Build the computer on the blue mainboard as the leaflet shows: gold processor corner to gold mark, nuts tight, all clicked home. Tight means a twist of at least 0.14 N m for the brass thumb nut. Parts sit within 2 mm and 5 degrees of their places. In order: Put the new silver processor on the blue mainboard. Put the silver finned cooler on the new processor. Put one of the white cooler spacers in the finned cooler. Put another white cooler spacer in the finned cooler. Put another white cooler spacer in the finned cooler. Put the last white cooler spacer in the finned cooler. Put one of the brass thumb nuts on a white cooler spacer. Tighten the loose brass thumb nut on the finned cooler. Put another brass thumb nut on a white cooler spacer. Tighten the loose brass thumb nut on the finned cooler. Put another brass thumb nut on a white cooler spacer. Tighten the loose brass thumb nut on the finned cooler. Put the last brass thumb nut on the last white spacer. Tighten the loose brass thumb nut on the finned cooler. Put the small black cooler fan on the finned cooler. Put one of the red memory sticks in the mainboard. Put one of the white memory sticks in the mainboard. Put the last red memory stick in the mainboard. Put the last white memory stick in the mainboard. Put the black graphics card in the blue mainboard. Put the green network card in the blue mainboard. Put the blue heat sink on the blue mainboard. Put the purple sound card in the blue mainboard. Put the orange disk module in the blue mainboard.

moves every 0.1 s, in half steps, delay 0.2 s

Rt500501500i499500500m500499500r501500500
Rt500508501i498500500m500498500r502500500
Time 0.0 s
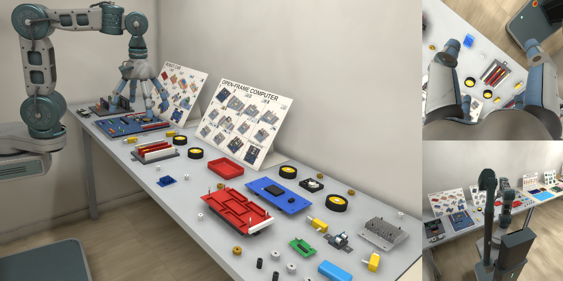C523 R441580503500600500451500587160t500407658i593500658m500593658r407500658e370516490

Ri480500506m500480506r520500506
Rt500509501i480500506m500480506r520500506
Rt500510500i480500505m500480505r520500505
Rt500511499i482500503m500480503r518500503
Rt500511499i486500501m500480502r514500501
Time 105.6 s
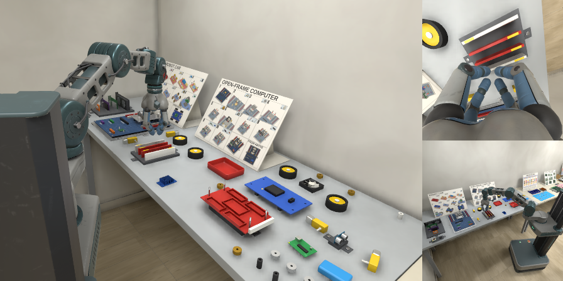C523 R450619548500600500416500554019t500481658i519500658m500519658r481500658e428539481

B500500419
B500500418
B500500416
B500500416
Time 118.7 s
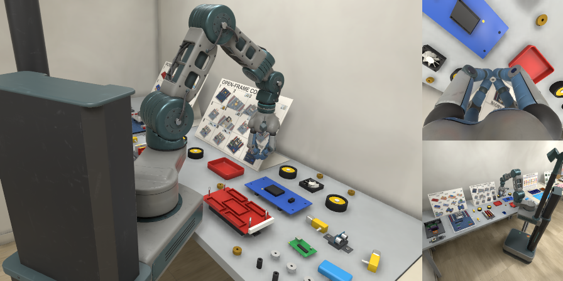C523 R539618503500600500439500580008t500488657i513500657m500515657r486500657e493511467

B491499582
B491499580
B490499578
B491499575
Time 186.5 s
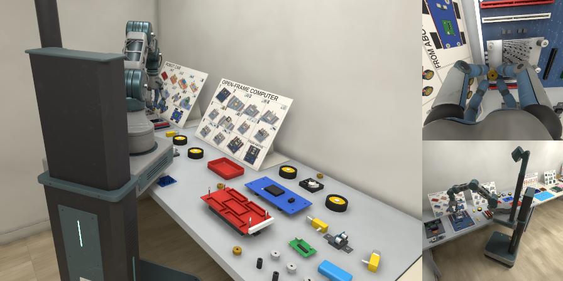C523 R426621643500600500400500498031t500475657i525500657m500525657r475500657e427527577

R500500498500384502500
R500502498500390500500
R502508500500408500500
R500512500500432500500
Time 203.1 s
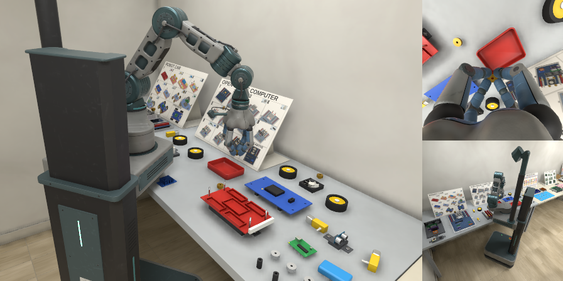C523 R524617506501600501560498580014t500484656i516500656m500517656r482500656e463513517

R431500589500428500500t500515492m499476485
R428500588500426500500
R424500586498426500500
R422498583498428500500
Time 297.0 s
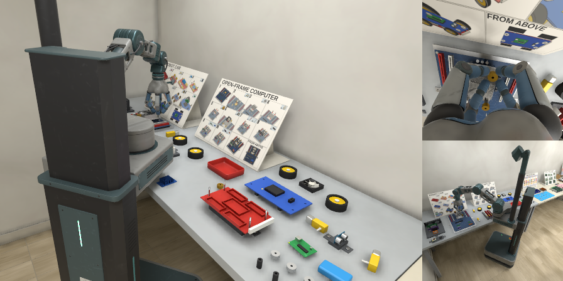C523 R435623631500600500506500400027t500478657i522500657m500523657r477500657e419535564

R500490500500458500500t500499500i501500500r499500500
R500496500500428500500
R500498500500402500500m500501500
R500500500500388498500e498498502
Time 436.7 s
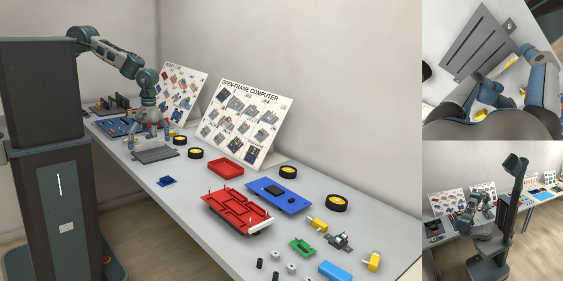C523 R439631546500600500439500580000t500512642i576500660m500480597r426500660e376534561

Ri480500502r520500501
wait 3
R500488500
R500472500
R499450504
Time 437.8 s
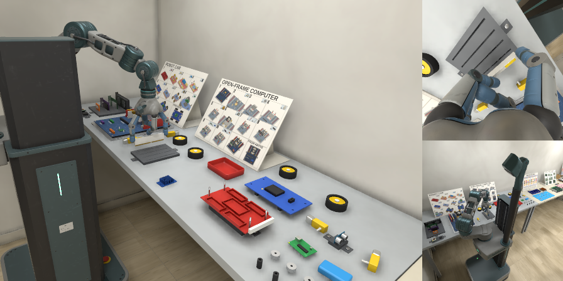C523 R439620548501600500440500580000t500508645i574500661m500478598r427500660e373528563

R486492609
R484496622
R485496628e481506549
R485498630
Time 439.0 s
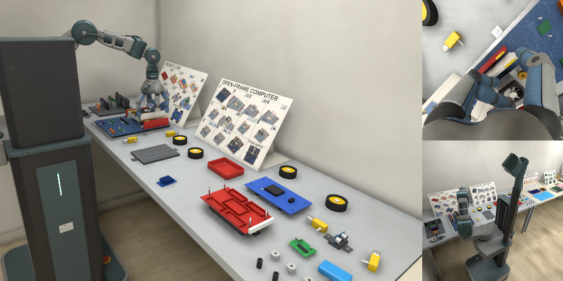C523 R432619611500600499440500580000t500508645i574500661m500478598r427500660e367531589

R500502500
hold
hold
hold
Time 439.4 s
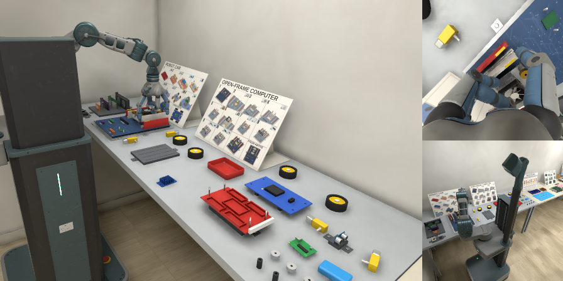C523 R432622613500600500439500580000t500508645i574500661m500478598r427500660e368532590

R502502498
R502506500502502500500
R502508500
R500506500
R500504500
R500504500
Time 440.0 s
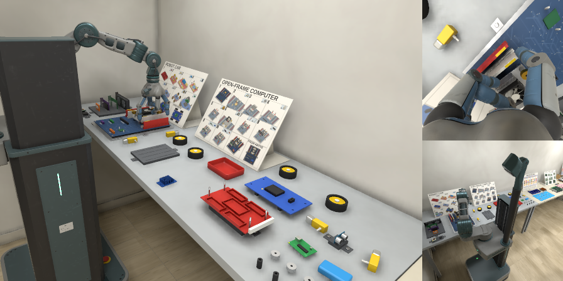C523 R432623613500600501440500580000t500508645i574500661m500478598r427500660e368532590

hold
hold
hold
hold
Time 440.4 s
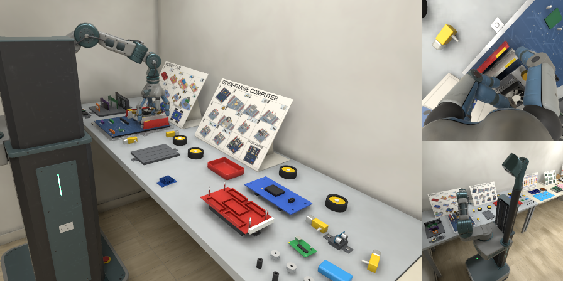C523 R432624613500600501440499580000t500508645i574500661m500478598r427500660e369533590

hold
R500502500
R500504500500498500500
R500504500
R500504500
hold
R500502498
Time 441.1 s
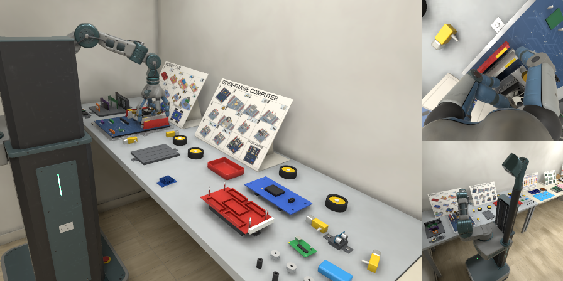C523 R432625613500600501439499580000t500508645i574500661m500478598r427500660e369533590

R500504498
R498506500
R498510500
R500512500
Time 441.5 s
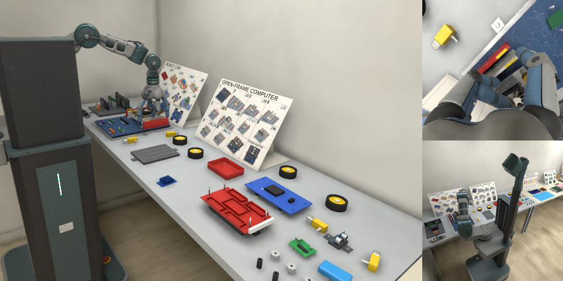C523 R432625613500600501440499580000t500508645i574500661m500478598r427500660e369533590

R500512500
hold
hold
R500512500
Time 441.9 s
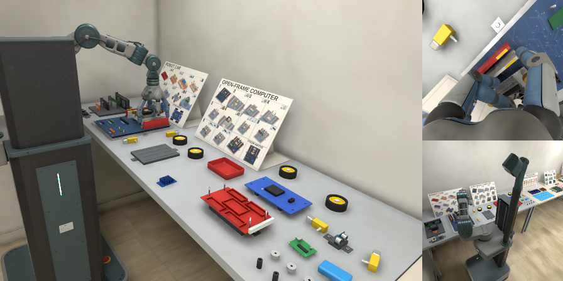C523 R432626613501600501440500580000t500508645i574500661m500478598r428500660e369533590

R500516500
R500520500
R498522500
R498516500
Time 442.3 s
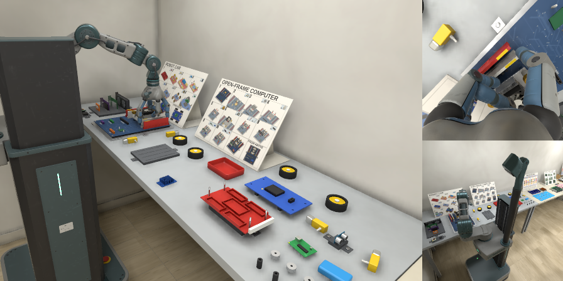C523 R432628613501600501440500580000t500509644i574500661m500478598r428500660e370534590

R498514502t500502501
R500512500
Rt500503502
R500506500
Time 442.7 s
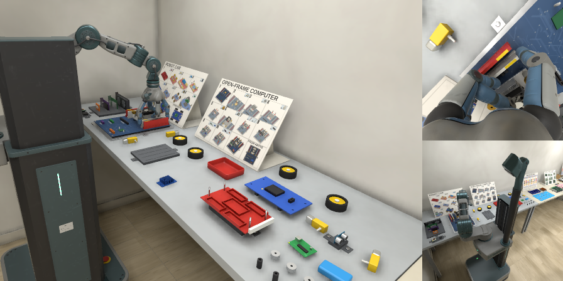C523 R432628613500600501439500580000t500510644i574500661m500479599r428500660e370534590

R500502500
R500502500
hold
hold
Rt500507491i504500501r495500501
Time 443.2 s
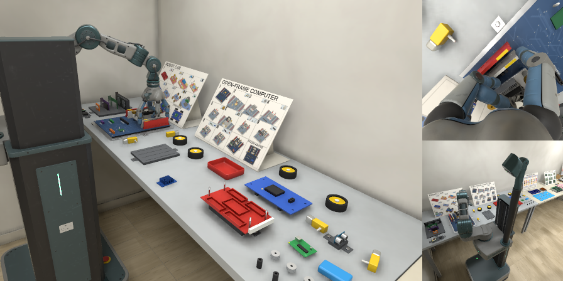C523 R432628613500600501439500580000t500510646i574500661m500480598r427500660e370534590

Rt500508489i502500501r496500501
hold
Ri504500500r495500500
Ri507500499r493500499
Ri508500499r492500499
Ri506500497r493500497
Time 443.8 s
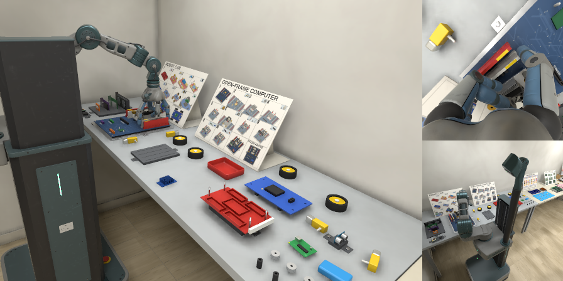C523 R432628613500600501440499580000t500515638i579500662m500480598r422500661e370534590

Ri504500497
Ri503500497
Rr498500498
hold
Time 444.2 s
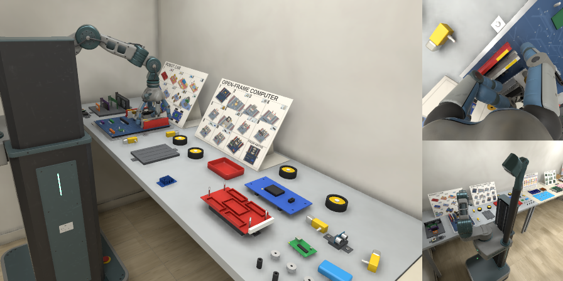C523 R432628613500600501440499580000t500515638i585500659m500480598r415500659e370534590

hold
R500488498
R500474498
R500458500
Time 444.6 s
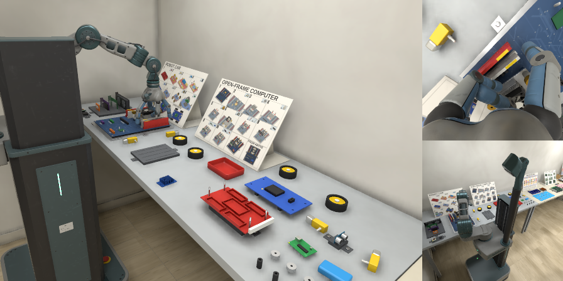C523 R432628613500600501439499580000t500515638i587500658m500480598r413500657e370534590

R500450502e487484496
R500460500e489492496
R500476500
R500490500
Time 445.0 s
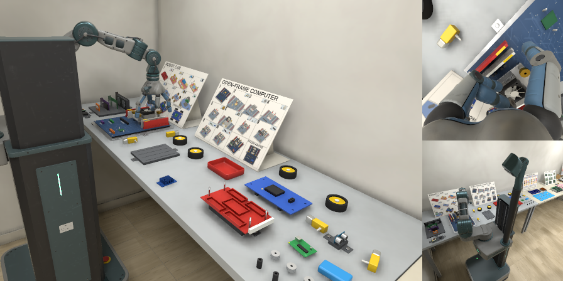C523 R432618613501600501440500580000t500515638i587500658m500480598r413500657e367531589

hold
hold
hold
R493498509500502500500t500489507i495500500m500509528r507500500
R485494521500506500500t500455519i488500500m500553559r513500500
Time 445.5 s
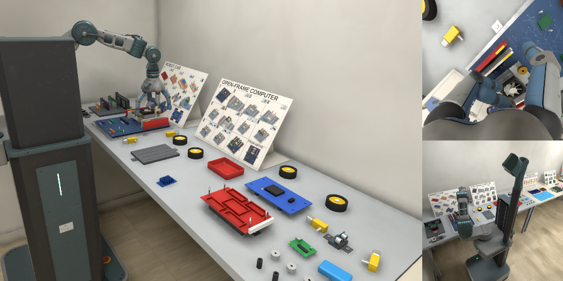C523 R432617613500600501440500580000t500515638i587500658m500480598r413500657e367530589

R470492539500512500500t500455518m500553558
R458492553500516500500i489500500r512500500
R442492572500522500500i489500500r512500500
R430494586500526502500i489500500r512500500
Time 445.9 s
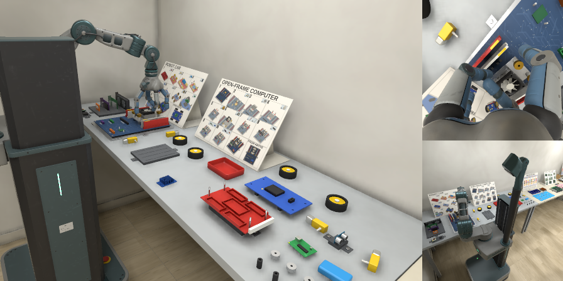C523 R428616619500600501445499583022t500474656i577500658m500515650r424500657e363529592

R425496592500528502500i489500500r512500500
R427498592500528500500i489500499r512500500
R425496592500528500500i489500500r512500500e461512538
R425496594500528500500i489500500r512500500
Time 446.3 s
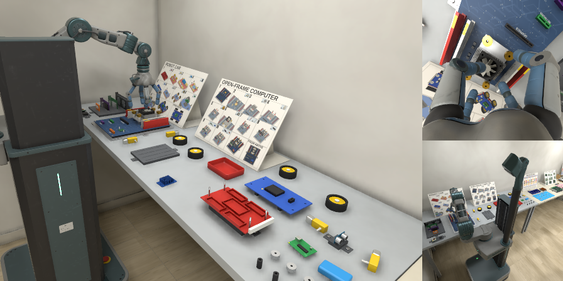C523 R413615637500600501462499593045t500468657i565500658m500532657r438500657e354528600

R425498592500528502500i488500500r512500500
R427498592500528502500i488500500r512500500
R427498592500528500500i488500500r512500500
R425496592500528500500i488500500r512500500
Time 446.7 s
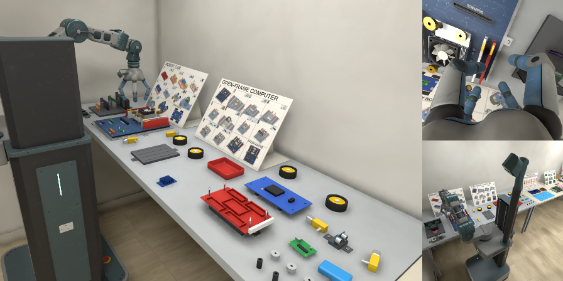C523 R397614657500600500483500598045t500468657i552500658m500532657r451500658e347531609

R429496590500526500500i488500500r511500500
R435498581502524502500i489500500r505500500
R447498565502520502500i494500500r504500500e487526532
R461498548502514500500t500501499i498500499m500498499r502500499
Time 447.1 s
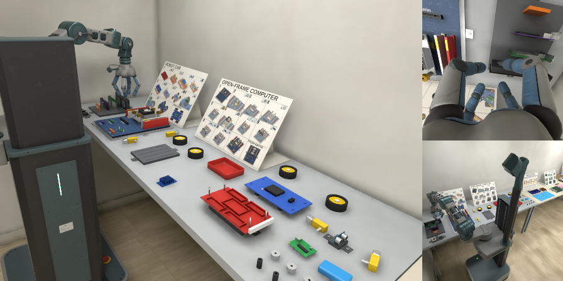C523 R382613677500600499503501600045t500468657i538500658m500532657r464500658e342535619

R476498530500510500500t500499500i498500500m500501500r502500500
R489498518t500499500
R495500507
R498500502
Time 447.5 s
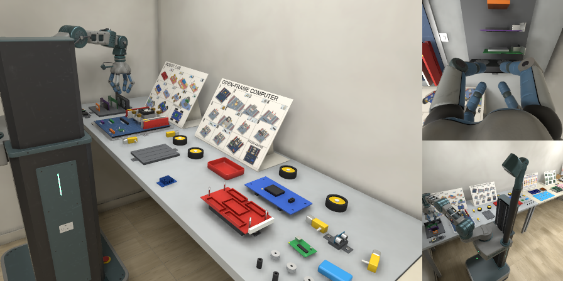C523 R374613686500600499513501599045t500468657i534500657m500532657r467500657e341539624

hold
hold
hold
hold
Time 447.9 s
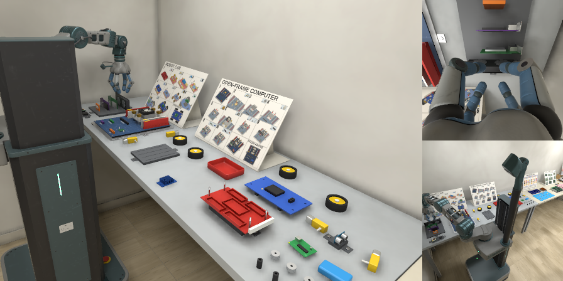C523 R374613687500600500513500599046t500467657i533500658m500533657r467500658e341539624

R500512500
R500526500502502500500
R500542500
R502550500
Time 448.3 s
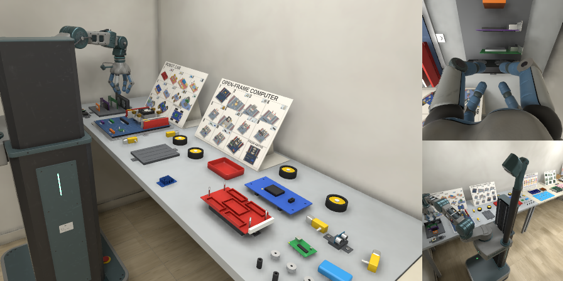C523 R374616687500600500514500599046t500467657i532500658m500533657r467500658e341539624

R502542500
R500524500
R498510500
hold
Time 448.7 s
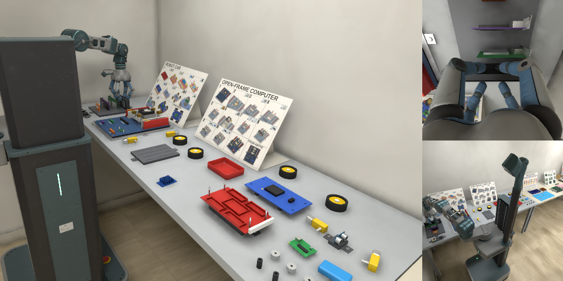C523 R374624687500600500514500599046t500467657i532500658m500533657r467500658e341542624

hold
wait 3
Rt500504500i495500500m500495500r505500500
hold
Rt500504500i494500500r505500500
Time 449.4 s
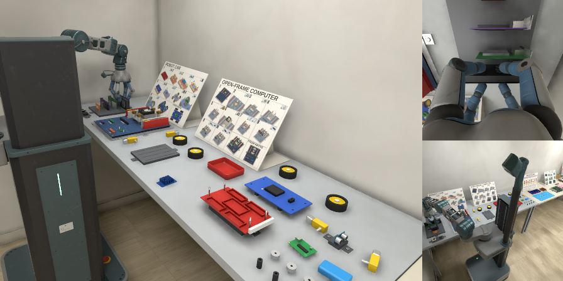C523 R374625687500600500514500599046t500467657i532500658m500533657r467500658e341543625

Rt500504500i494500500m500495500r505500500
Rt500504500i495500500m500495500r505500500
Rt500504500i494500500r505500500
Rt500504500i497500500m500495500r505500500
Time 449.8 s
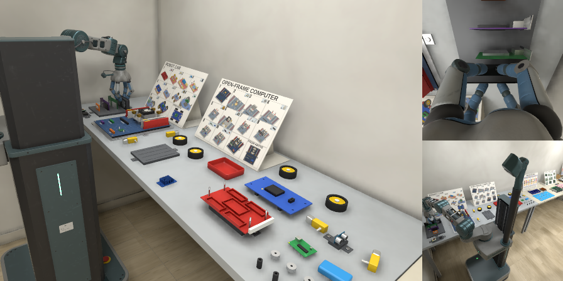C523 R374625687500600500514500599034t500473657i525500658m500526657r474500658e341543625

Rt500504500i499500499m500495500r501500500
Rt500504498i490500496m500492497r509500496
Rt500516492i472500484m500475486r527500485
Rt500526484i457500471m500461472r541500472
Rt500529482i455500466m500457467r543500467
R500492500t500527483r542500468
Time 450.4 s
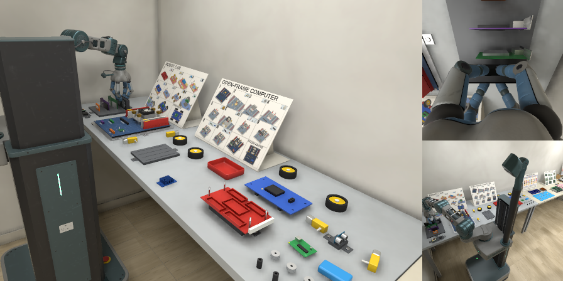C523 R374625687500600500514500599026t500477657i523500658m500522657r478500657e341543625

R500484500m500459469
R500466498
R501446496
R504434485
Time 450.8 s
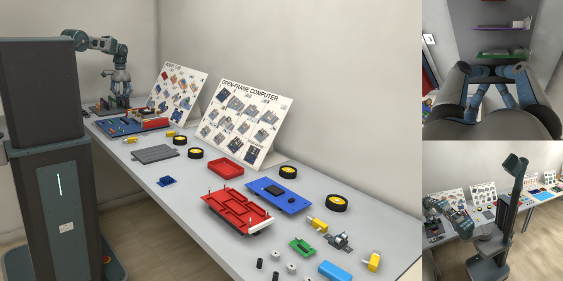C523 R374623687500600501514499599023t500479655i521500657m500521656r479500656e341542624

R509438468
R516450443e489464457
R522462416
R527474397
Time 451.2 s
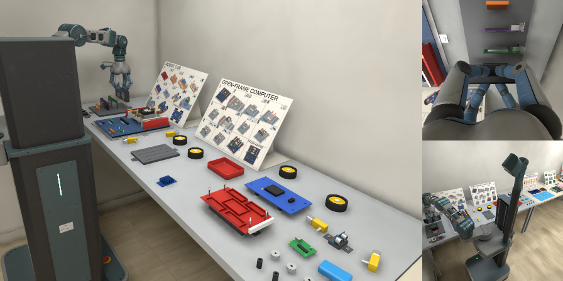C523 R375611684500600501514499599023t500479655i521500657m500521656r479500656e340535621

R529486388
R531494386
R531498386
R533506386
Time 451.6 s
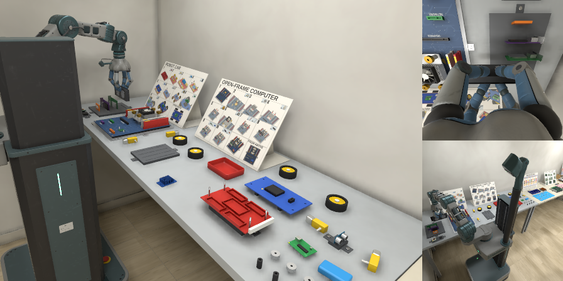C523 R381605660500600501514499599023t500479655i521500657m500521656r479500656e337524602

R531514386e497482440
R530522392
R525526399
R522530418
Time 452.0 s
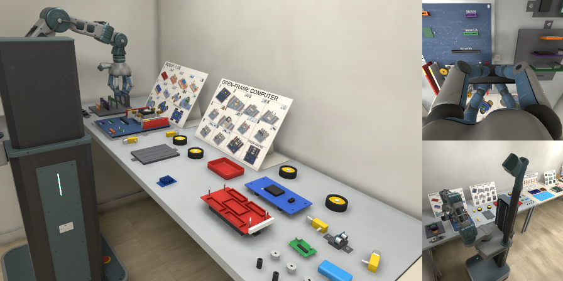C523 R387607636500600501514499599023t500479655i521500657m500521656r479500656e336519589

R515530441
R511524464
R505516481
R503508491
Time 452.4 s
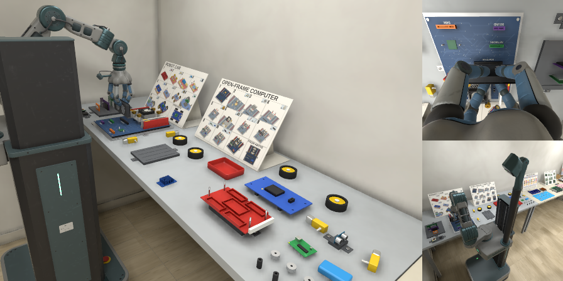C523 R392614620500600501514499599023t500479655i521500657m500521656r479500656e337518583

hold
R500500500
hold
Rt500526485m501459468
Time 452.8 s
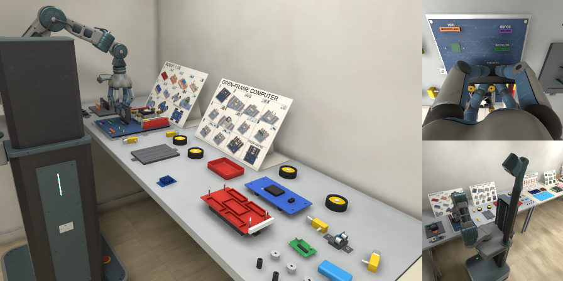C523 R392616618500600501514499599023t500479655i521500657m500521656r479500656e338518583

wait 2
R500506498
R500512498502500498500
R498512498
R500508500
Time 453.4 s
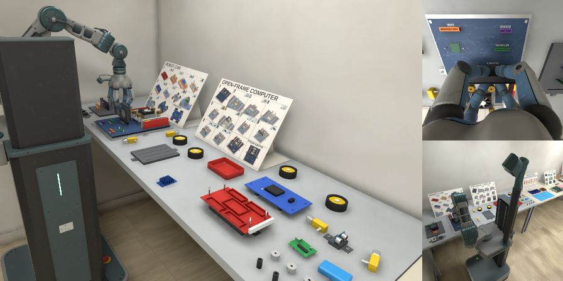C523 R392617618500600501514499599023t500479655i521500657m500521656r479500656e338518583

R500506500
R500506500
R500506500
R500506500
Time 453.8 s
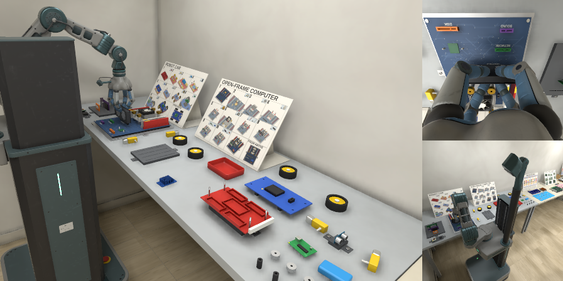C523 R392619618501600501514499599023t500479655i521500657m500521656r479500656e338519583

R500508500
R500508500
R500510500
R500514500
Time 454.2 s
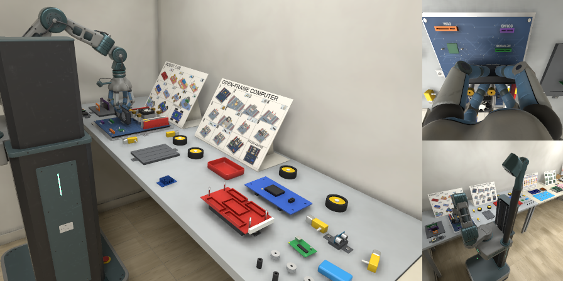C523 R392620618501600501514498599023t500479655i521500657m500521656r479500656e339519583

R498516500
R498516500
hold
hold
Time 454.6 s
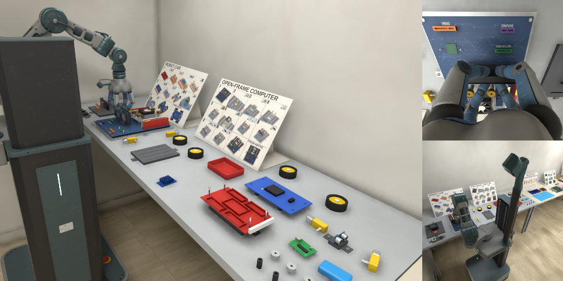C523 R392621618501600502513498599023t500479655i521500657m500521656r479500656e339520583

R500508500
R500506500
R500504500
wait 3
Rt500525485m501459468
hold
hold
Rt500513493i476500486m501477486r523500487
R500500500t500501500i499500500m500501500r499500500
Rt500498500i502500500m500502500r498500500
R500500500t500496500i504500500m500504500r496500500
R500490500t500493500i508500500m500507500r493500500
R500476500t500491501i509500500m500508500r491500500
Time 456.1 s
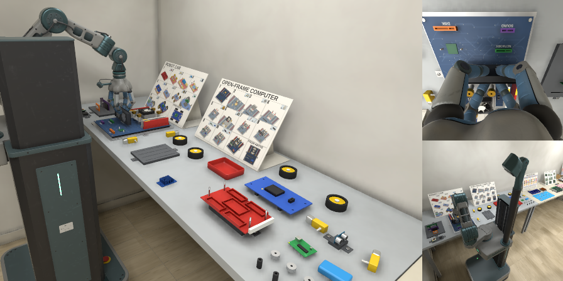C523 R392621618501600501514499599029t500476656i524500657m500524657r476500657e339520583

R500458500i508500500m500507500r492500500
R500450500t500498501i503500500m500503500r496500500
R500460500m500501501r499500501
R500476500i499500500
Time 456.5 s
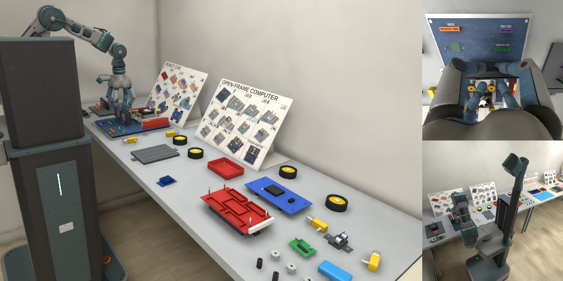C523 R392613618501600501514499599045t500468657i533500657m500531657r468500657e336517582

R500490500500500500500
R500496500r501500500
hold
hold
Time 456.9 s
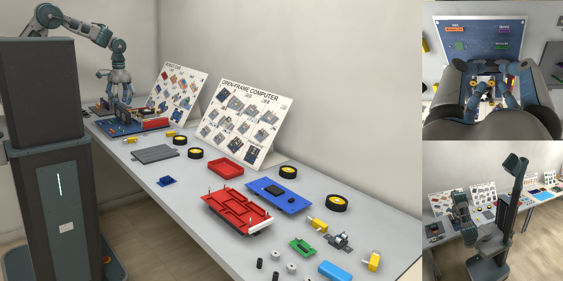C523 R392610618501600501514498599044t500469657i532500657m500532658r468500658e335515582

R497500507500496500500t500504500i496500500m500495500r506500500
R493500517500488500500
R485500533500478500500t500504500i496500500m500495500
R479502548500468500500t500504500i496500500m500495500r506500500
R473502563498456500500t500504500i496500500m500495500e492518526
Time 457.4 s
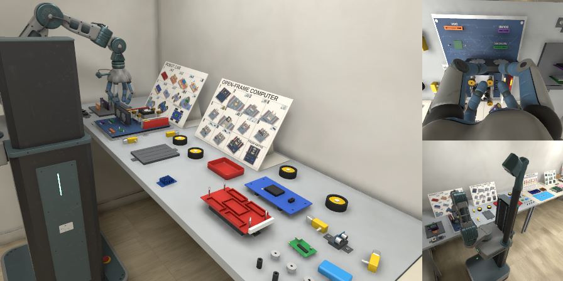C523 R391610620501600501508498600037t500472657i529500657m500528658r473500658e335516583

R467502576498448498500t500504500i496500500
R462504583500444498500t500502499i495500498m500494498r506500498
R462506583500442500500t500510496i484500493m500483492r517500492
R464510582500442500500t500502499i496500498m500495498r505500498
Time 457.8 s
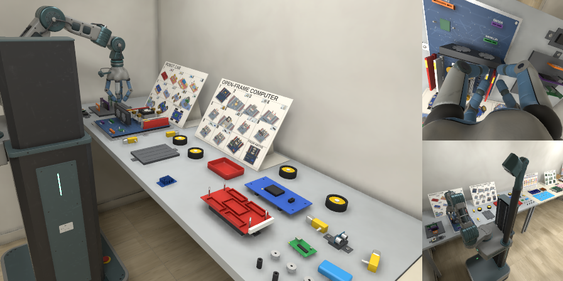C523 R385610635501600501474500597027t500477657i524500657m500523658r477500658e333520590

R464512584500442500500t500507497i489500495m500489494r511500494
R462512585500442500500t500495503i507500504m500509504r490500504
R462512583500442500500m500509504
R462512583500442500500t500495503
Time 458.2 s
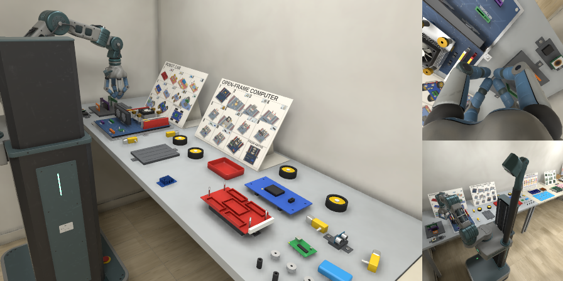C523 R378612651501600500440500580013t500482655i516500653m500514654r487500654e333523598

R464512582500444500500e498534553
R465512578500448500500e495536547
R468510570502452500500
R476508556502460500500
